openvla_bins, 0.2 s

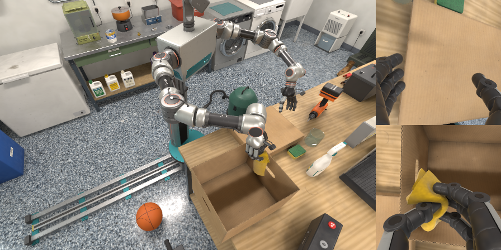R 325 140 907, 25 77 59, -82 49 -29, 3, tips 0 -5 141, 23 2 143, 0 16 147, -23 3 143. L 648 -106 1297, -3 95 31, -83 15 -54, 100, tips 0 59 145, 23 -58 147, 0 -58 146, -23 -58 147. Base. Camera 2015, -3 -64 -77

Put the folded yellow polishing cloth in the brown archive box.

132 147 153 131 123 132 0 128 128 128 128 128 128 128 128 128 128 128 128 142 128 133 125 152 138 203 128 128 128 128 128 128 128 128 128 128 128 128 128 128 128
